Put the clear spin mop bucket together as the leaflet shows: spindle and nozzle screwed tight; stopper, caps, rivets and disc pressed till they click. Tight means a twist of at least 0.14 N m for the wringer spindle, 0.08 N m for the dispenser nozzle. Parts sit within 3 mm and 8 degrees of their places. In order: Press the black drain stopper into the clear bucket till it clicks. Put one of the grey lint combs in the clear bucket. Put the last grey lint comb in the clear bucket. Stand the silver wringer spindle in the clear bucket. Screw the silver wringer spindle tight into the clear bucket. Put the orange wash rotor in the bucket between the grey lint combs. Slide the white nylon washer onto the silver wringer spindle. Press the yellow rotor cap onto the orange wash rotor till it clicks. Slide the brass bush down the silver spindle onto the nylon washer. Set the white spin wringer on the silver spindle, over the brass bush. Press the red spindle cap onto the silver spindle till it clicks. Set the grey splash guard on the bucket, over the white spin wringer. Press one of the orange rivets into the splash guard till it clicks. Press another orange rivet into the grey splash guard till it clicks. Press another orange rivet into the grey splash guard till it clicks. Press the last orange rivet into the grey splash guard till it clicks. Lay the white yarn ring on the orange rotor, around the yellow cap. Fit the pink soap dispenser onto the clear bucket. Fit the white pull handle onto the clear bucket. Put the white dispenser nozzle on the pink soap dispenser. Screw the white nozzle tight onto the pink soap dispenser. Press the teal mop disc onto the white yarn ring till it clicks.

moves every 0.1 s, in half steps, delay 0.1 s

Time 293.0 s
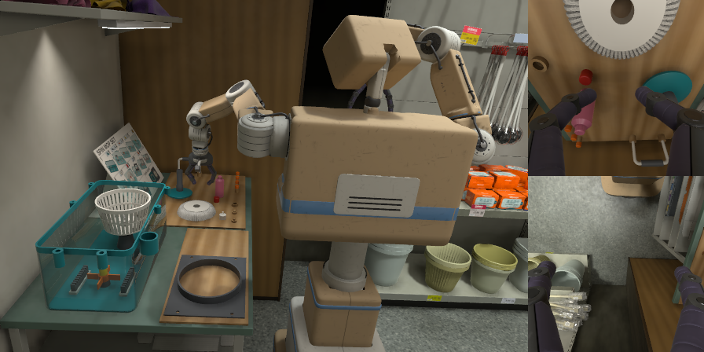C522 R601560578500600500400500495126t500426646i500574647e625504522 L454651601500595531400500499042t500529646i500471647e493555553

L560546550508530499500
L548544539507524498500
L528534523506514499500e491550498
L512516507e497534500
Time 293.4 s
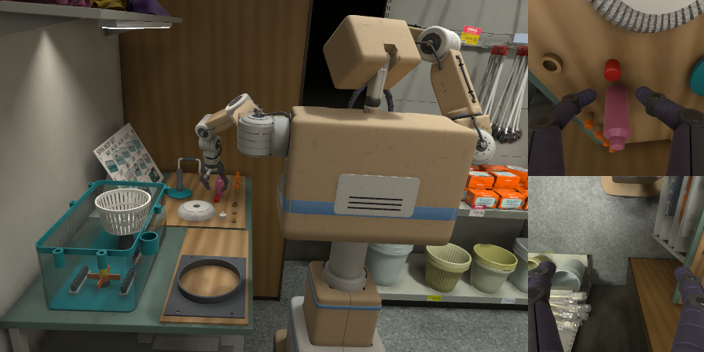C522 R601560578500600500400500495126t500426646i500574647e625504522 L466662612507594534402501519042t500529646i500471647e493566553

L506502499
hold
hold
hold
hold
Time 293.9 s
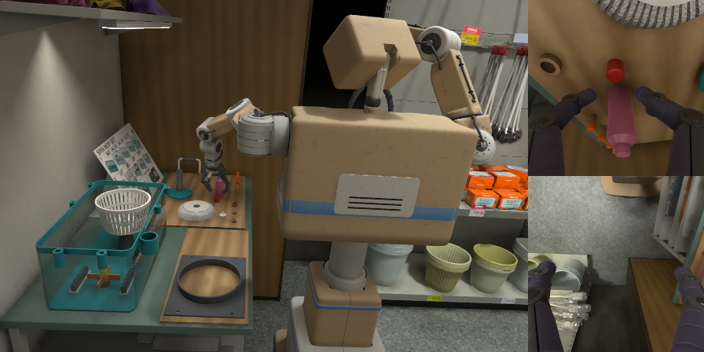C522 R601560578500600500400500495126t500426646i500574647e625504522 L466663612507593535402500520042t500529646i500471647e494569553

L501494496
hold
L503494497500502500500
L503496497
hold
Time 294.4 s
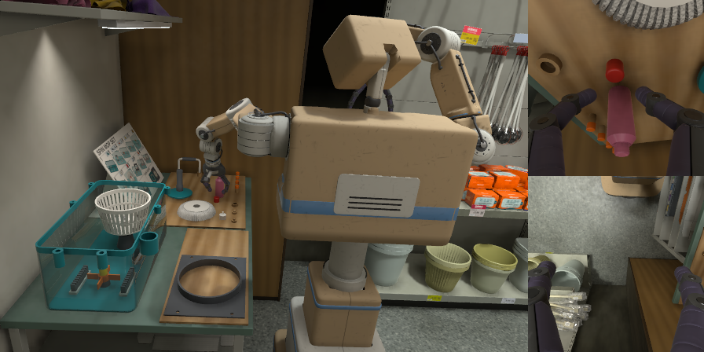C522 R601560578500600500400500495126t500426646i500574647e625504522 L466663612508593535402500520042t500529646i500471647e493569553

Lt500498500i500502500
L502508494t500496499i500507499
L504524493t500499500i500502500e498532496
L504534493
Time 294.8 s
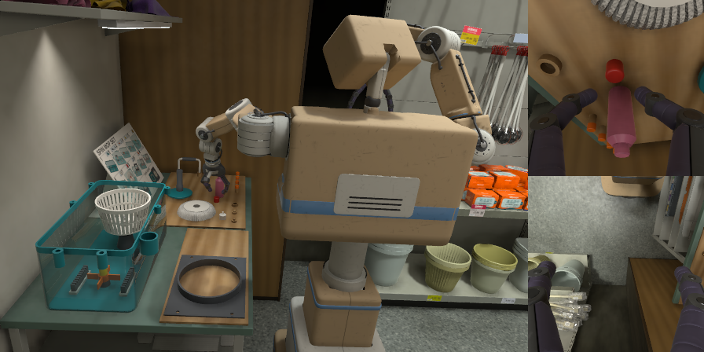C522 R601560578500600500400500495126t500426646i500574647e625504522 L466664612508593535402501520038t500528646i500473647e493570553

L504534495500500503500
L500522497
L503512497
L503504497
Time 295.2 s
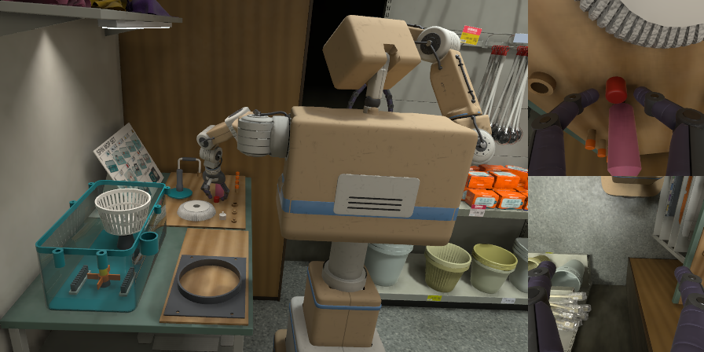C522 R601560578500600500400500495126t500426646i500574647e625504522 L466671612507594535402500520038t500528646i500474647e493576552

hold
hold
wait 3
L505496497
hold
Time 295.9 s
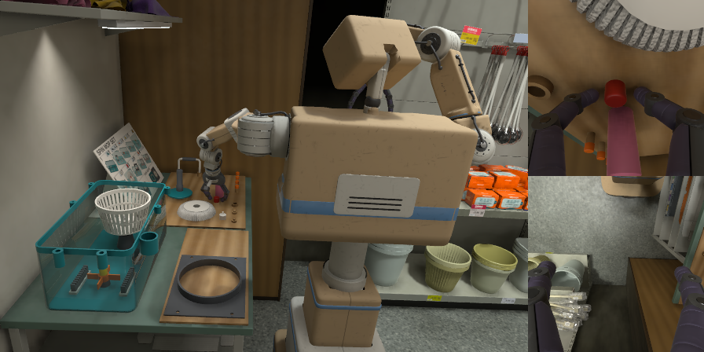C522 R601560578500600500400500495126t500426646i500574647e625504522 L466672612507593535402499520038t500528646i500473647e492577552

hold
hold
Lt500495500i500505500
hold
Lt500495500i500505500
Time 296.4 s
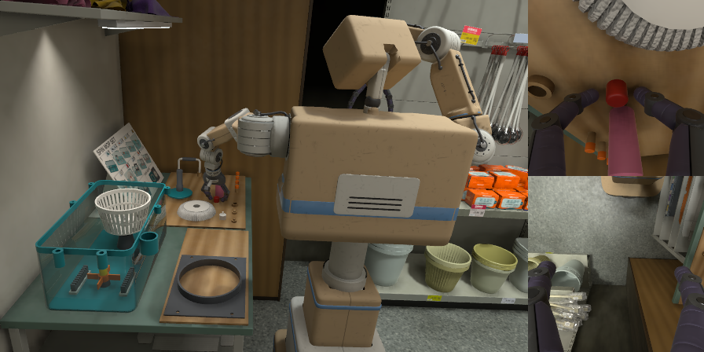C522 R601560578500600500400500495126t500426646i500574647e625504522 L467672612507593535402499520038t500528646i500474647e493577552

Lt500495500i500505500
Lt500495500i500505500
Lt500495500i500505500
Lt500495500i500505500
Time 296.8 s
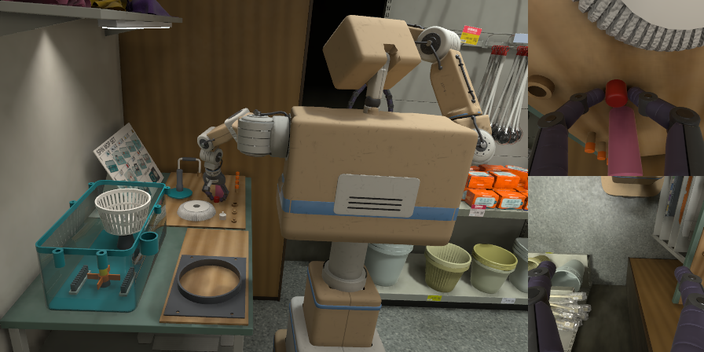C522 R601560578500600500400500495126t500426646i500574647e625504522 L467672612507593535402499520023t500520646i500480647e493577552

Lt500496499i500507498
Lt500490496i500516494
Lt500484493i500524489
L498486493500498500500i500524489
L487466481500494500500t500483493i500525489
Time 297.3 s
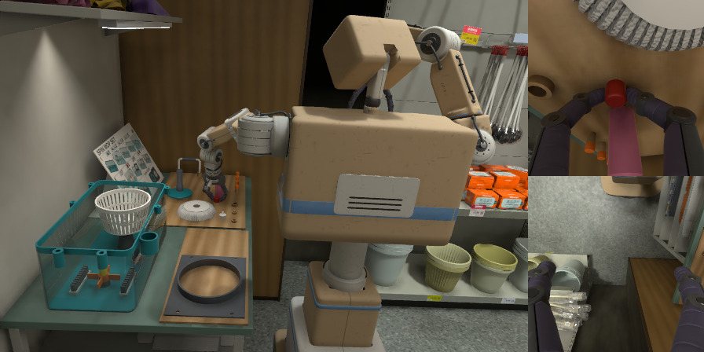C522 R601560578500600500400500495126t500426646i500574647e625504522 L467672612507593535402500520018t500517646i500483647e493577552

L473446467500488500500t500484493
L454434452500482500500
L440432440500478500500
L434432435500478500500e490458500
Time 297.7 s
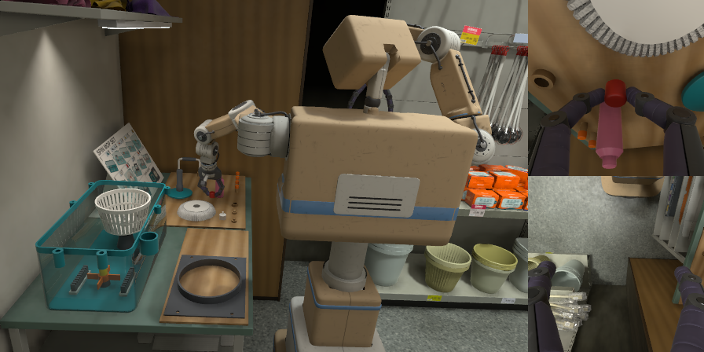C522 R601560578500600500400500495126t500426646i500574647e625504522 L462665607505593536401500514018t500517646i500483646e496569554

L432430434498476499500e483462496
L436432437498476499500e477458494
L434432435498476499500e469454490
L434432435497476500500e468458489
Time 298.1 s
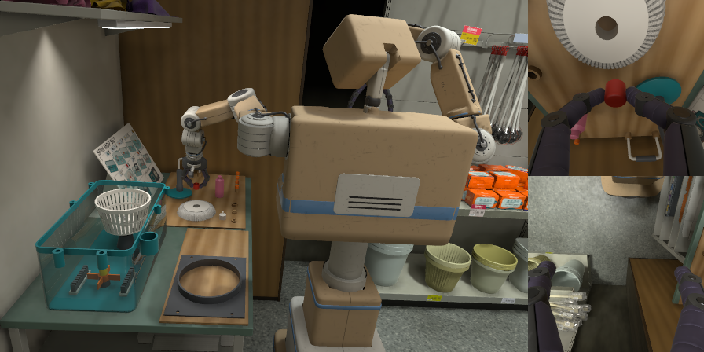C522 R601560578500600500400500495126t500426646i500574647e625504523 L446650593498593536400500495018t500517646i500483647e493559553

L434432433499476502500
L435434431500476500500
L439440429498478499500
L437440422498476499500e458450473
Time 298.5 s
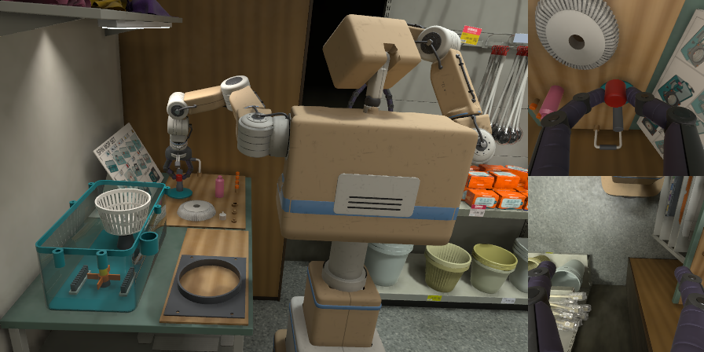C522 R601560578500600500400500495126t500426646i500574647e625504523 L432636579492593535403500477018t500517646i500483647e487550550

L441446421500476500500e454448468
L445452416500476500500e458452466
L449456411499476502500e461452463
L452464404497476500500
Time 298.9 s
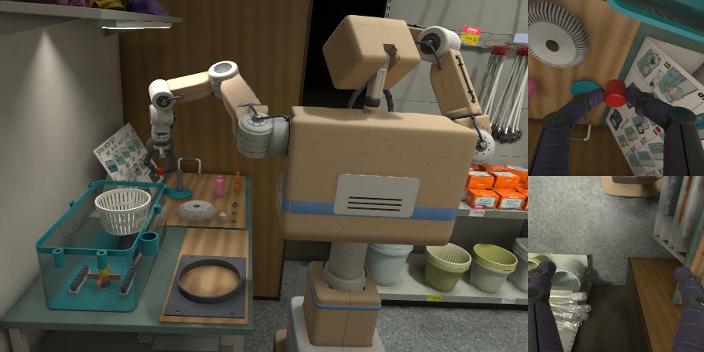C522 R601560577500600500400500495126t500426646i500574647e625504523 L421627565487593534407500463018t500517646i500483647e478539544

L460476400498476499500
L465488394500476500500
L471502396499478502500
L474520396499476502500
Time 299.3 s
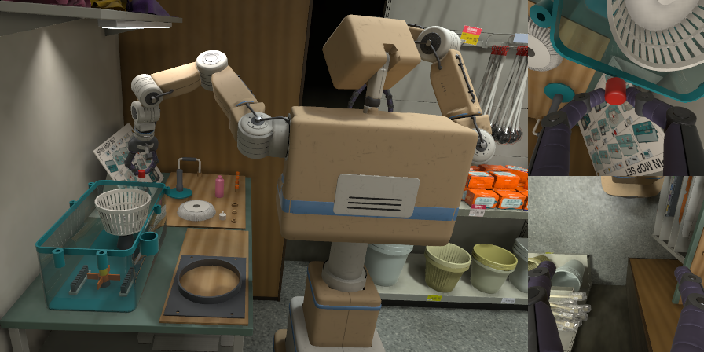C522 R601560578500600500400500495126t500426646i500574647e625504523 L410621541481593530416500445017t500517646i500483646e469533536

L478542407500476500500
L484566425500476500500
L491580448497478500500
L498576475499484502500
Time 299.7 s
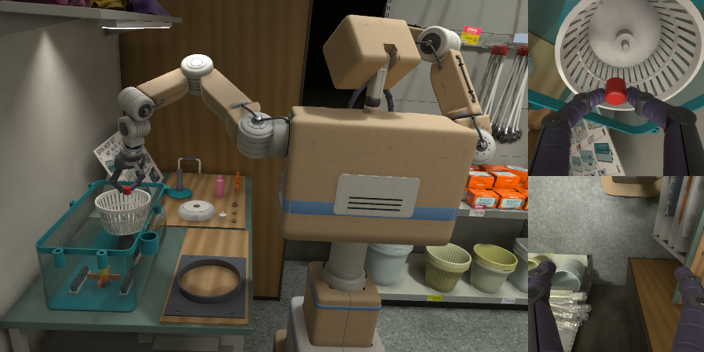C522 R601560577500600500400500495126t500426646i500574647e625504523 L405630522476593526427501432017t500517646i500483646e459538531

L500558490500490500500e488546508
L504526495e495528506
hold
hold
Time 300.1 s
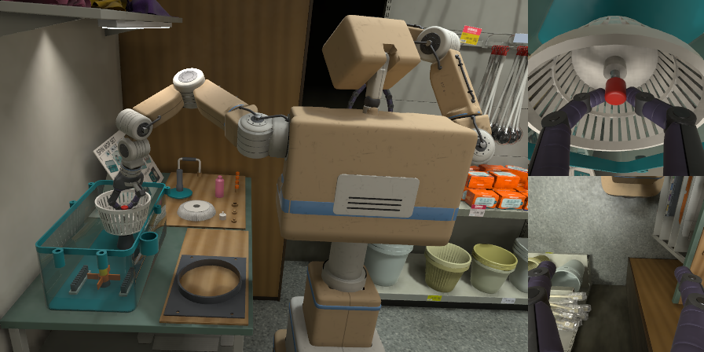C522 R601561578500600500400500495126t500426646i500574647e625504523 L404642519474594524433500426017t500517646i500483646e456547531

hold
L501498498
hold
L500500500
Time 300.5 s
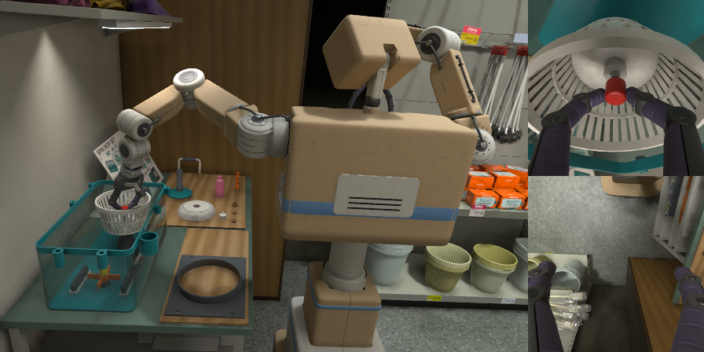C522 R601560578500600500400500495126t500426646i500574647e625504523 L404643519474594524433500426017t500517646i500483646e456547531

L499502502
L497504503502500501500
L499506504
L502506501
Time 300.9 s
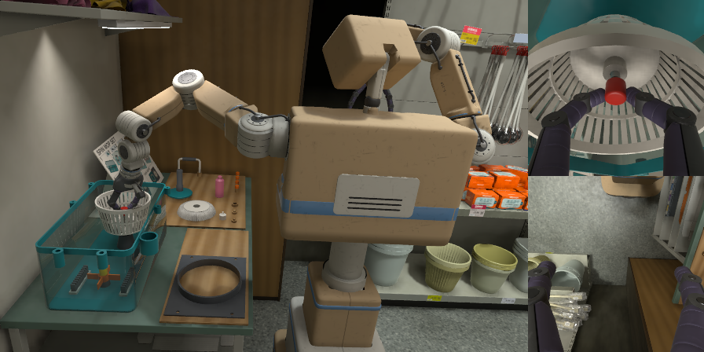C522 R601560578500600500400500495126t500426646i500574647e625504523 L404644519474594524433500426017t500517646i500483646e455548531

L501506498
L503508497
L503508497
L503508497
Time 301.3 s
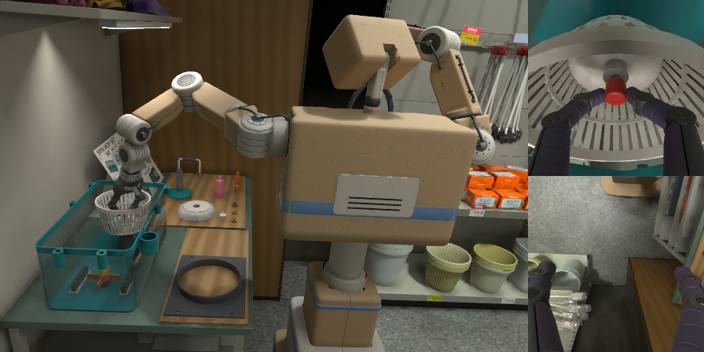C522 R601560578500600500400500495126t500426646i500574647e625504523 L404646520474593524433500426017t500517646i500483646e455549531

L501508498
L501508498
L501508498
L501510498
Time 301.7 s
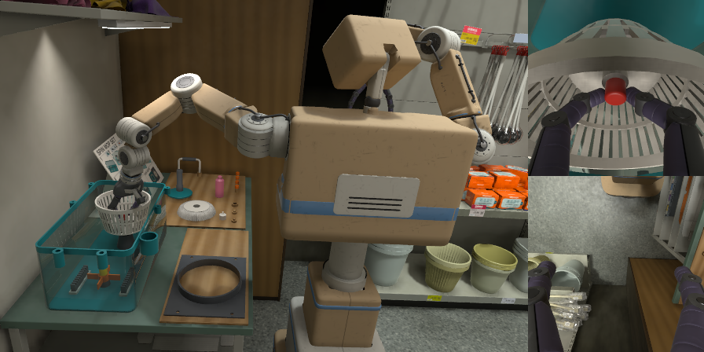C522 R601560577500600500400500495126t500426646i500574647e625504523 L403648520474593524433500426017t500517645i500483646e454551531

L501506498
L501498498
hold
hold
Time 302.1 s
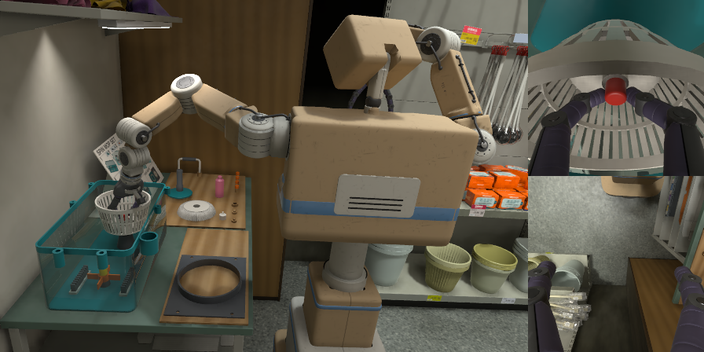C522 R601561578500600500400500495126t500426646i500574647e625504523 L404648520474593524433500426017t500517645i500484646e454551531

hold
hold
hold
L501496498
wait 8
Lt500490497i500515495
Lt500498499i500503499
Lt500502500i500498500
Lt500504500i500496500
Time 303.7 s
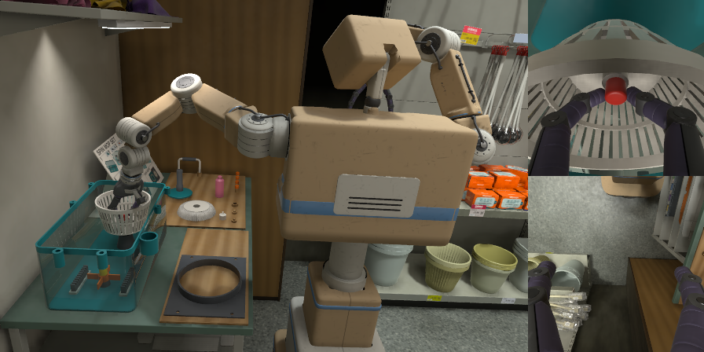C522 R601560578500600500400500495126t500426646i500574647e625504523 L404648520474593524433500426019t500518646i500483647e454551531

Lt500507500i500493500
L503496497t500507500i500493500
Lt500504500i500495500
Li500498500
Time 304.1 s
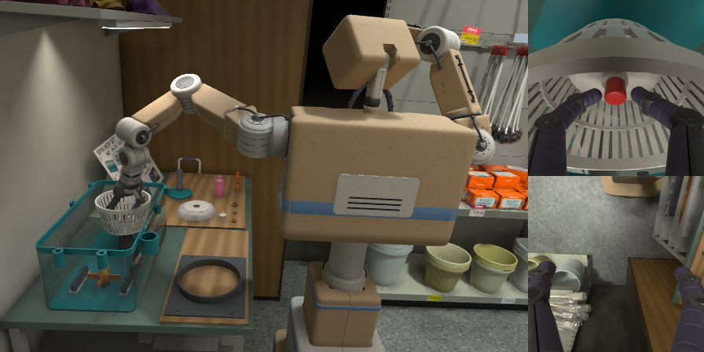C522 R601560578500600500400500495126t500426646i500574647e625504523 L403648520474593524433500426033t500525646i500476647e454551531

L504486498
L503460500499498502500
L505438497497492500500
L510426485494482498500
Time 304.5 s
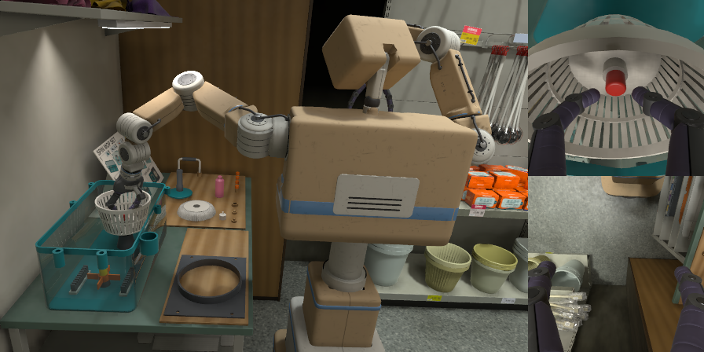C522 R601560578500600500400500495126t500426646i500574647e625504523 L403643520473593523434499425035t500526646i500475647e455549531

L517428473491472498500
L523438459490468497500
L528450450490468497500
L531458440491468495500
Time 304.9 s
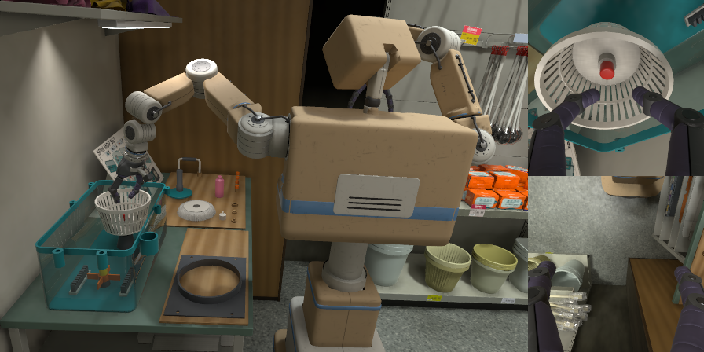C522 R601561578500600500400500495126t500426646i500574647e625504523 L407630513471595512450496414035t500526646i500475647e463540535

L534464437489466494500
L535472435489466494500
L536476434489466494500
L536478431491468492500
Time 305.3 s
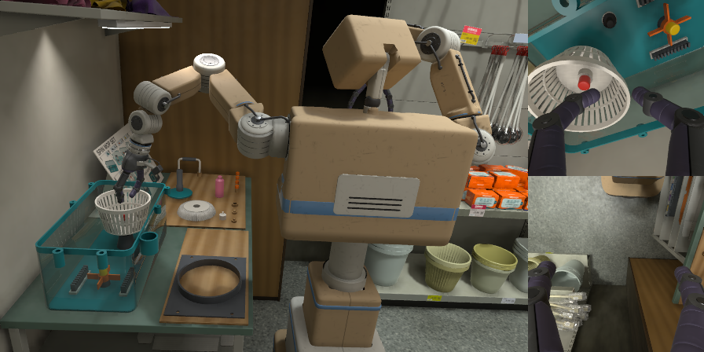C522 R601560578500600500400500495126t500426646i500574647e625504523 L414623500473596499472491405035t500526646i500475647e467536536

L535480433491468492500
L532484439494470492500
L527488452495478493500
L514492473495488496500
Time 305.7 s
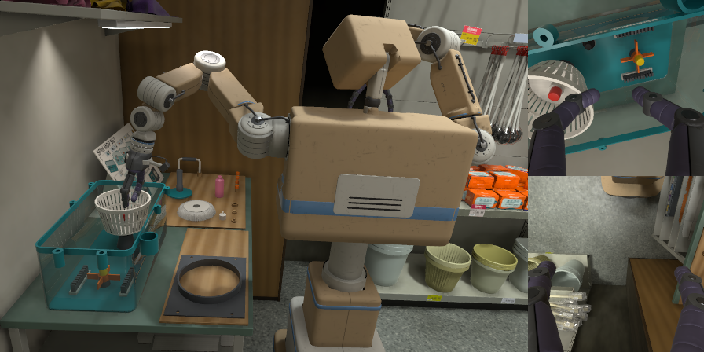C522 R601560577500600500400500495126t500426646i500574647e625504523 L421620487479597489493487401035t500526646i500475647e467534535

hold
hold
hold
hold
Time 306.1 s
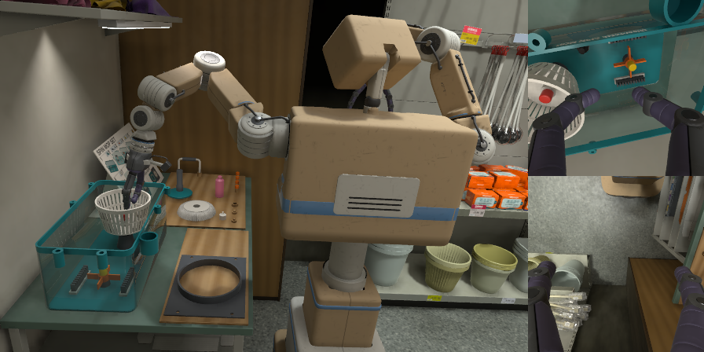C522 R601561578500600500400500495126t500426646i500574647e625504523 L422620485481597486496485401035t500526646i500475647e467534535

hold
L503498497
hold
L501498498
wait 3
B503498500
B510494500
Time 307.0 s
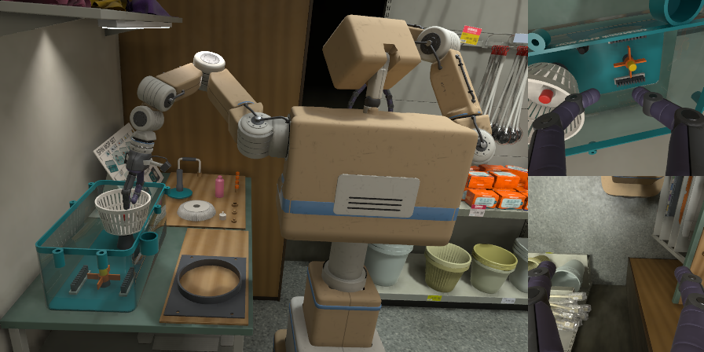C522 R601560578500600500400500495126t500426646i500574647e625504523 L422620485481597486496485401035t500526646i500475647e467534535

B519488500
B527483501
B533479501
B538476501
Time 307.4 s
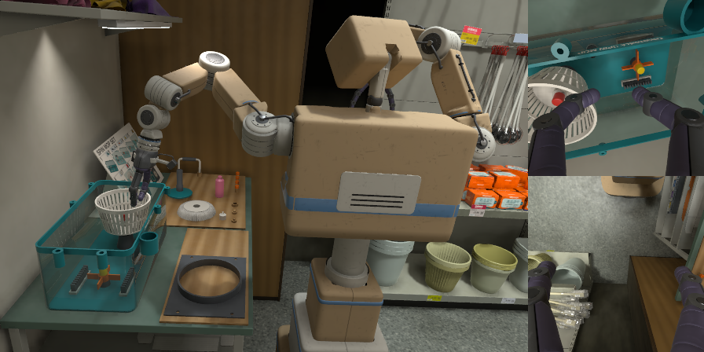C522 R604560583500600500400500495126t500426646i500574647e629504531 L425620491481597487496486401035t500526646i500475647e471534542

B542474501
B544473501
B544473501
B542474501
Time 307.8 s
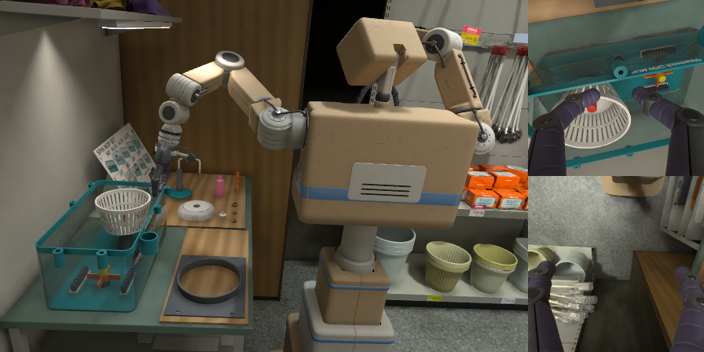C522 R615561603500600500400500495126t500426646i500574647e639504548 L436620510481597486496485401035t500526646i500475647e481534559

B537477500
B531480500
B524485500
B516490501
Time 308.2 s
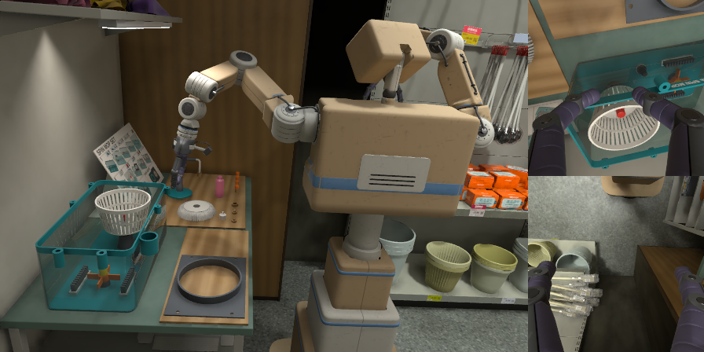C522 R624561620500600500400500495126t500426646i500574647e648504564 L445620526481597486497485401035t500526646i500475647e489534575

hold
hold
hold
hold
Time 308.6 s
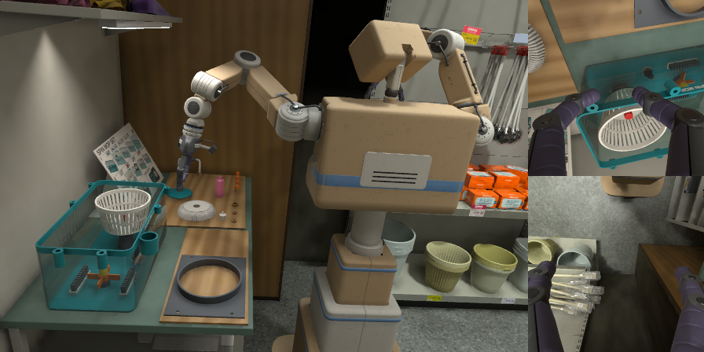C522 R626560623500600500400500494126t500426646i500574647e650504568 L447620530481597486497485401035t500526646i500475647e491534579

hold
hold
hold
hold
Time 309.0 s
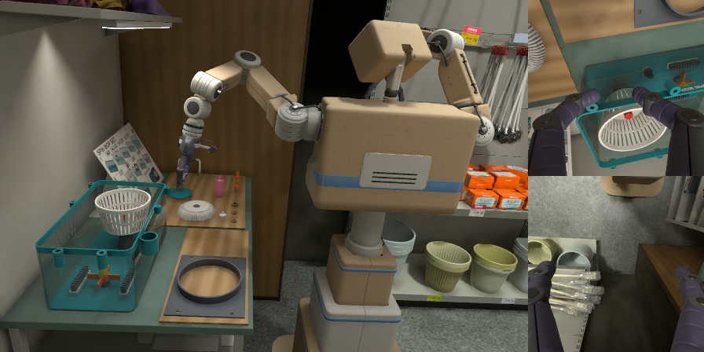C522 R626561623500600500400500495126t500426646i500574647e650504569 L447620530481597486497485401035t500526646i500475647e492534579

L508508484498492499500t500496500i500504500
L517522470498484496500t500496499i500506499
L523540457495476493500t500497500i500504500
L528554448494472492500t500495499i500508498
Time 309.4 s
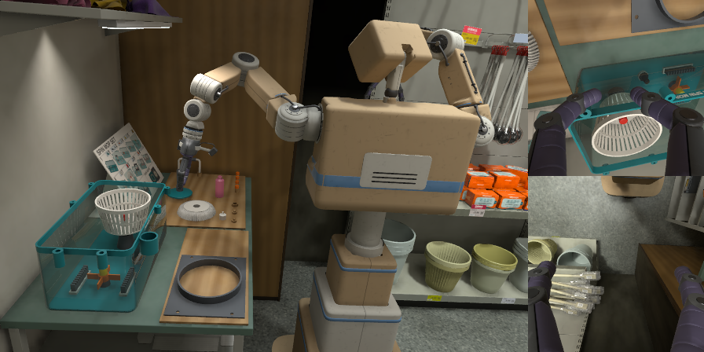C522 R626560623500600500400500495126t500426646i500574647e650504569 L448621528482597485500484401031t500524646i500476647e490536579

L529560443494468492500t500501500i500500501
L530562442496468492500t500500501
L530560442496468492500i500497501
L530560442495468491500
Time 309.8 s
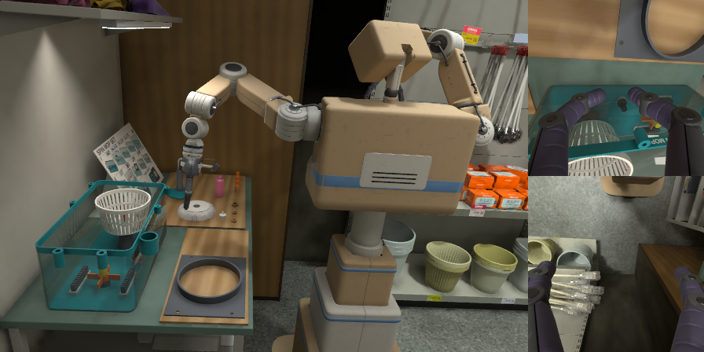C522 R626560623500600500400500494126t500426646i500574647e650504569 L455635515494597478523480405025t500522646i500481647e480545575

L530562442496468489500
L527562442498468490500
L528562440498468490500
L527560445499470492500
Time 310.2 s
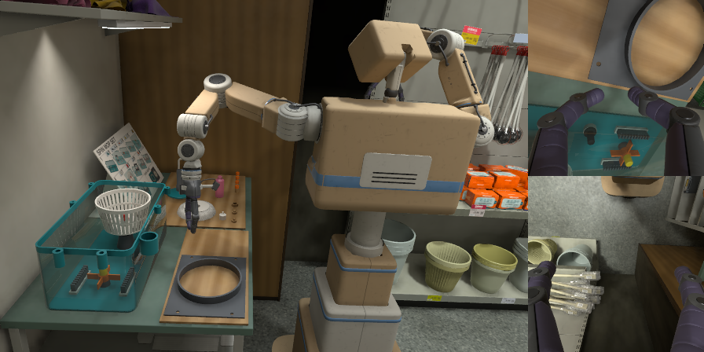C522 R626560623500600500400500495126t500426646i500574647e650504569 L461649503507597476543475413025t500521646i500479647e470554565

L521552458499478494500
L514542473498486496500
L509524486498492499500
L504506495
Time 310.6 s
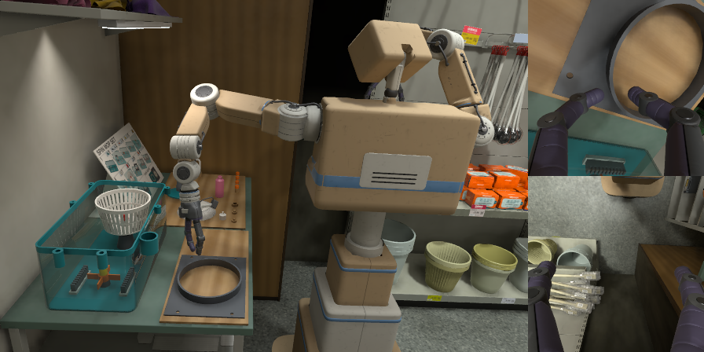C522 R626560623500600500400500495126t500426646i500574647e650504569 L465661494516596477556472422026t500521646i500479647e463560553

hold
hold
L501512498501500498500
L500528500
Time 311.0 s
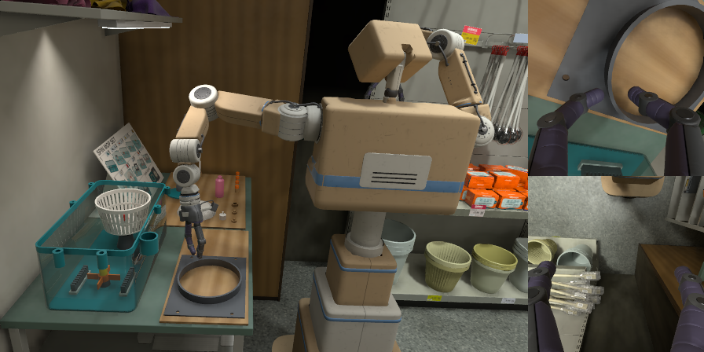C522 R626561623500600500400500495126t500426646i500574647e650504569 L466663494516596477557472423026t500521646i500479647e463561552

L500534500
L501528498
L503520500
L503512500
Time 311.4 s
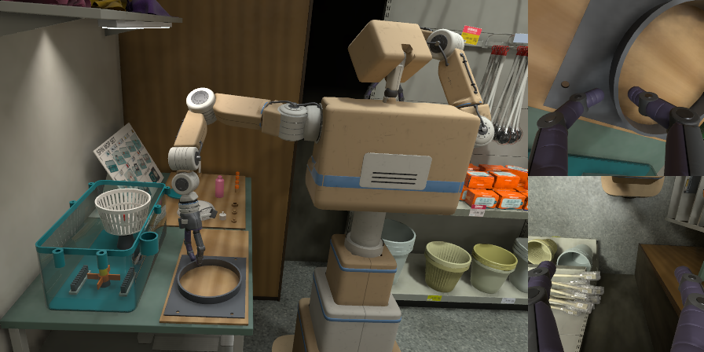C522 R626560623500600500400500494126t500426646i500574647e650504569 L465669494517596477556472423026t500521646i500479647e462563548

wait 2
Li500498501
hold
Lt500494500i500503501
Li500504501
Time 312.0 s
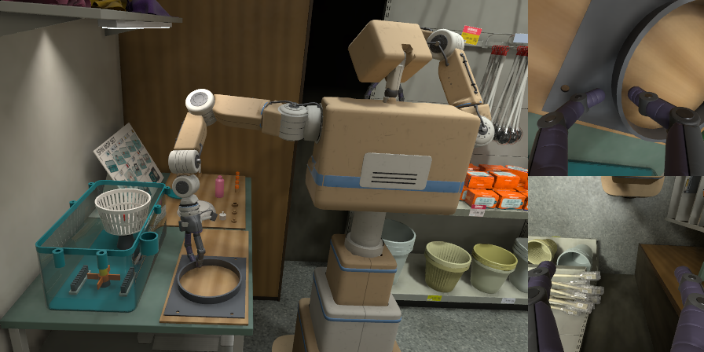C522 R626561623500600500400500495126t500426646i500574647e650504569 L466671494517596477557472422024t500521646i500480646e461564548

Lt500494500
Lt500494499i500505500
L503498497t500494500i500505500
Lt500495500i500505500
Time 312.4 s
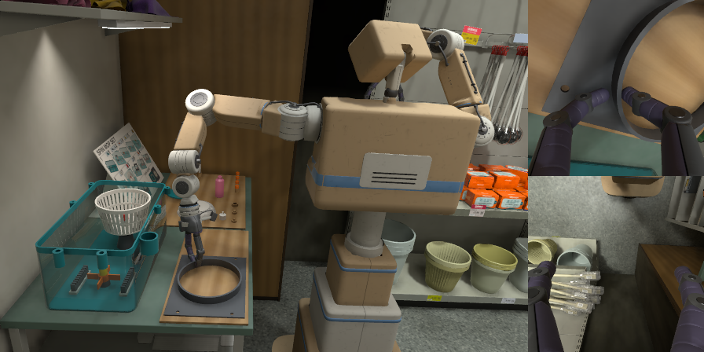C522 R626561623500600500400500494126t500426646i500574647e650504569 L466671494517596477557472423010t500513646i500486647e461564548

Lt500495500i500505500
Lt500500499i500505500
L503494500i500505500
L502476501t500499500i500503500
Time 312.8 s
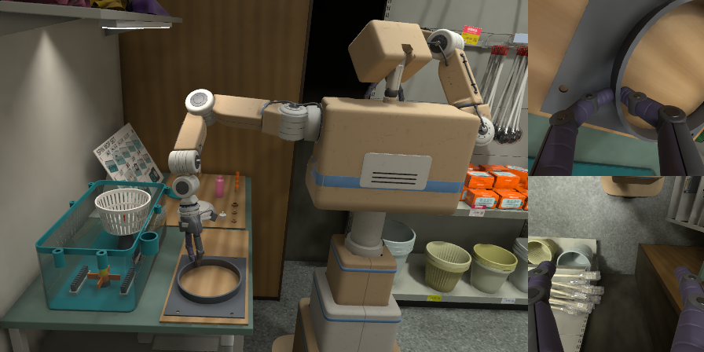C522 R626560623500600500400500495126t500426646i500574647e650504569 L466671494517596477556472423003t500510646i500491647e461564548

L501454498t500484493i500519490
L501436498t500471484i500536475
L503428497t500468478i500541465
L503420497i500541465
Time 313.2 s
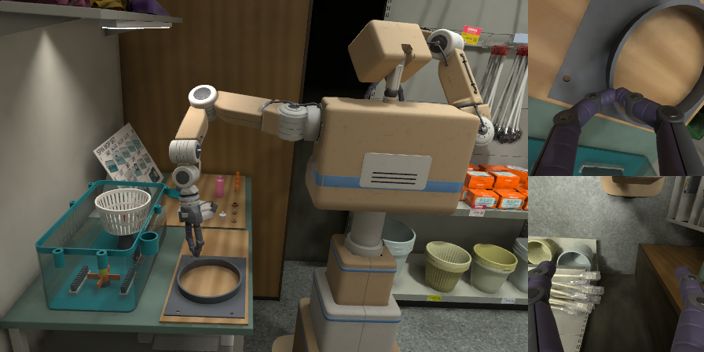C522 R626561623500600500400500495126t500426646i500574647e650504569 L466663494517596477556472423000t500506645i500495646e463561552

L503418497t500470478i500542464
L501416498t500469478i500543463
L501418498i500543462
L500418500t500469478i500544462
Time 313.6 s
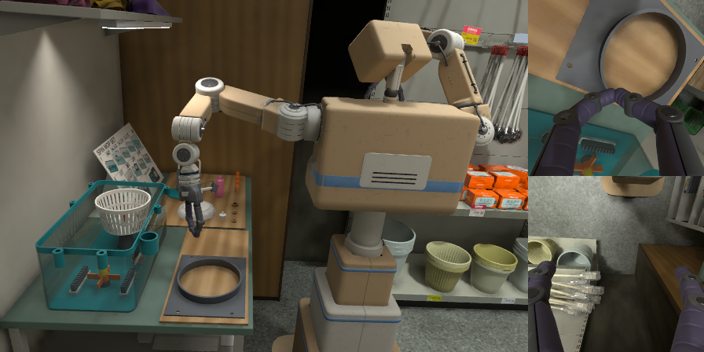C522 R626561623500600500400500495126t500426646i500574647e650504569 L465646494517596477556472423000t500504644i500495645e466555557

L495418503t500474482i500538469
L487420513t500480487i500531478
L480430518501504498500t500486491i500523485
L478446521501516498500t500492495i500515491e521470522
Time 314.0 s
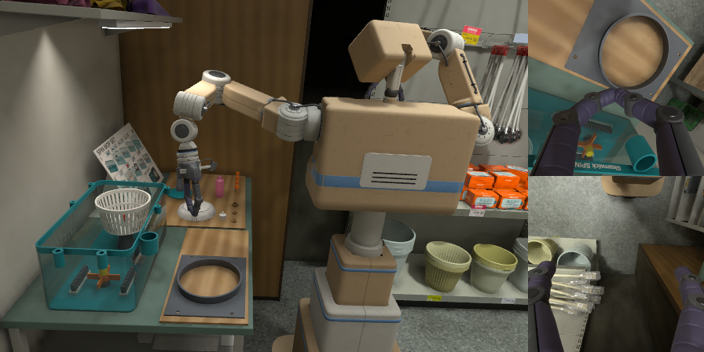C522 R626561623500600500400500495126t500426646i500574647e650504569 L463628497516596477556472422000t500505644i500495645e469549561

L478462521500528500500t500498498i500505497e525468523
L478472521500536500500t500502500i500498500e525478526
L477478522500538500500t500502500e522490526
L475482524500536500500
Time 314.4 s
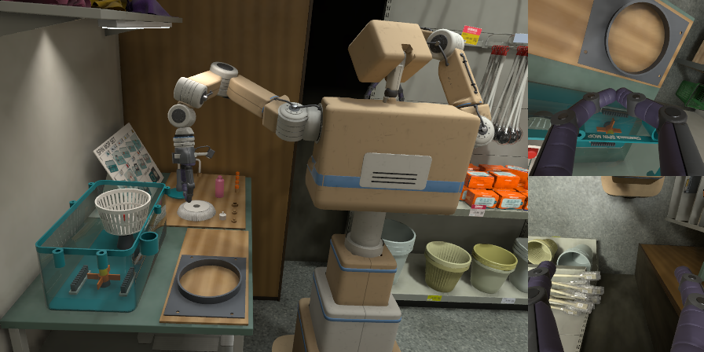C522 R626561623500600500400500495126t500426646i500574647e650504569 L458621501512596474539472412000t500508644i500493645e474543566

R503498497 L474486525500536500500t500503501i500498502
L474488525500538500500i500499502
L473490524500538500500t500501501i500500501
L471492526500536500500i500503500
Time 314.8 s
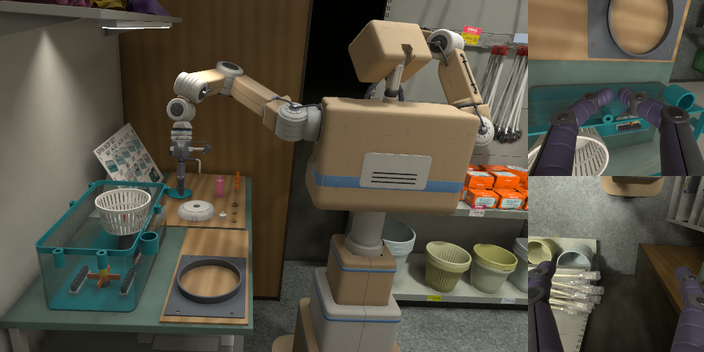C522 R626561623500600500400500495126t500426646i500574647e650504569 L451618507504596472513471405003t500510645i500491647e478543571

L473492527500536500500t500499501
L473492527502538501500t500502501i500501500
L474492525502538501500t500488494i500519489
L474492525500536500500t500475485i500536474
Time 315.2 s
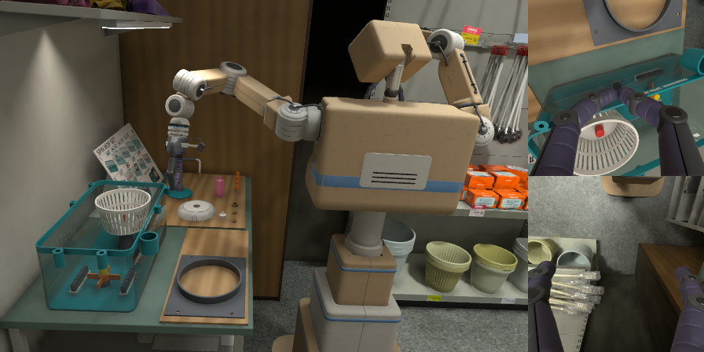C522 R626561623500600500400500495126t500426646i500574647e650504569 L445617513497596472487471405000t500510646i500494647e480543574

L474494525500536500500t500467476i500543460
L474494525502536501500t500474482i500537470
L473492524502536501500t500480487i500530478
L473492524500536500500t500487492i500522486e506492502
